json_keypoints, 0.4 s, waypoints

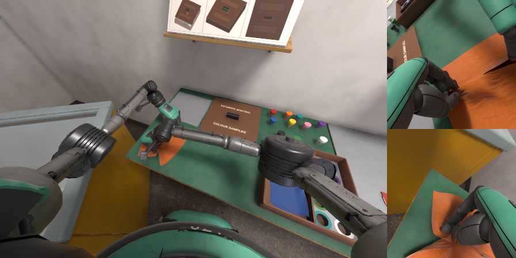R 388 244 34, 0 0 -100, 35 94 0, 0, tips 8 52 119, 19 39 121, 5 58 126, -12 47 122, -27 49 109. L 536 190 31, -1 0 -100, 33 94 -1, 0, tips 19 -46 121, 23 -57 127, 5 -51 123, -13 -48 121, -27 -50 110. Base. Head 8 46. Camera 120 11 560, 62 10 -78, 14 -99 -1
{"right": {"points": [387.7, 243.4, 153.7, 384.1, 234.1, 33.7, 391.1, 252.9, 33.7], "thumb": [8.2, 51.6, 119.2], "index": [18.8, 39.4, 121.0], "middle": [4.6, 57.7, 126.3], "ring": [-12.3, 47.3, 121.8], "little": [-27.2, 49.1, 109.3]}, "left": {"points": [536.9, 190.2, 151.3, 539.2, 199.2, 31.3, 532.6, 180.3, 31.4], "thumb": [18.9, -45.5, 121.5], "index": [23.5, -56.9, 127.0], "middle": [4.7, -50.9, 123.2], "ring": [-12.7, -48.4, 121.4], "little": [-27.3, -50.2, 109.7]}, "base": [0.0, 0.0, 0.000], "head": [0.140, 0.803]}

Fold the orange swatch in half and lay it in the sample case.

{"right": {"points": [388.0, 243.6, 180.5, 384.3, 234.2, 60.5, 391.2, 253.0, 60.5], "thumb": [17.2, 63.1, 114.1], "index": [19.7, 35.1, 118.8], "middle": [4.8, 48.7, 122.0], "ring": [-12.4, 47.8, 121.7], "little": [-27.6, 49.6, 109.4]}, "left": {"points": [538.0, 190.3, 177.7, 540.1, 199.2, 57.6, 533.5, 180.3, 57.8], "thumb": [18.2, -60.6, 113.4], "index": [19.2, -37.8, 118.6], "middle": [4.9, -49.2, 122.1], "ring": [-12.6, -47.8, 121.4], "little": [-27.2, -50.1, 109.6]}, "base": [-0.1, 0.0, 0.000], "head": [0.141, 0.803]}
